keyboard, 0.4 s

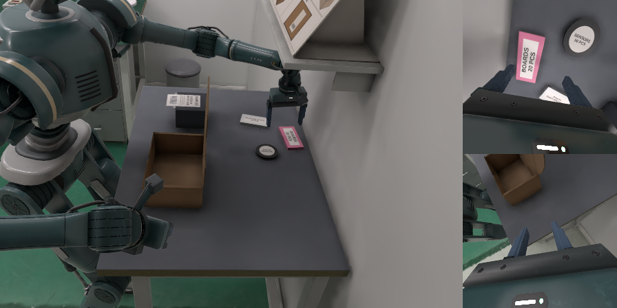R -103 614 513, 19 74 65, 96 0 -29, 46. L 235 713 1072, 5 100 1, -99 6 -14, 98. Base. Camera 1605, 5 63 78, 100 -8 0

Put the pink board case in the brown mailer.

L> d8 f8
